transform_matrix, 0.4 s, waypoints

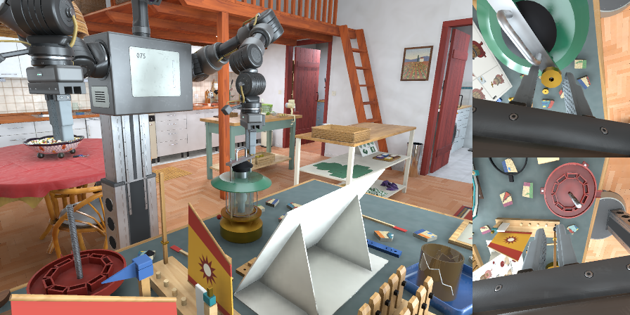R 478 -448 401, 0 0 -100, -99 -10 0, 15. L 505 102 282, 0 0 -100, -78 63 0, 35. Base. Camera 1078 -662 490, -62 75 -24, 77 64 0
right matrix: 0.103 -0.995 0.002 0.478 -0.995 -0.103 0.001 -0.448 0.000 -0.002 -1.000 0.401; gripper: 0.015
left matrix: -0.629 -0.777 0.002 0.505 -0.777 0.629 0.003 0.102 -0.004 0.000 -1.000 0.282; gripper: 0.035
base: 0.000 0.000 0.000

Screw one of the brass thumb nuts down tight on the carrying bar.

right matrix: 0.103 -0.995 0.002 0.479 -0.995 -0.103 0.000 -0.448 0.000 -0.002 -1.000 0.401
left matrix: -0.349 -0.937 0.002 0.505 -0.937 0.349 0.002 0.102 -0.002 -0.001 -1.000 0.294
